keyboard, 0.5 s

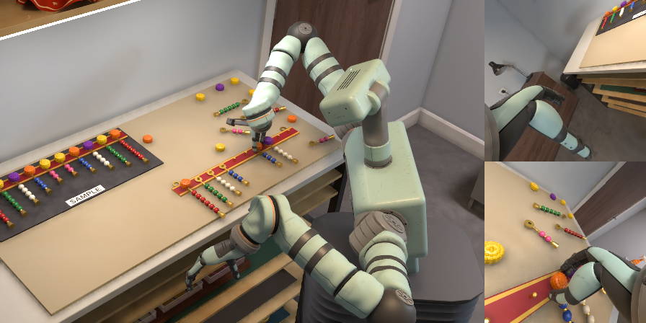R 151 1190 1631, 1 100 0, 27 0 96, 39, tips 12 13 105, 18 65 106, 4 65 105. L 34 1046 951, 0 100 0, 96 0 27, 81, tips 13 10 103, 18 -89 104, 3 -90 105. Base. Camera 1227, 5 61 79, 100 -9 0

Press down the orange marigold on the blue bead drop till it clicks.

R> f1 x7 thumb 0 4 0 index 0 -4 1 middle 0 -5 0
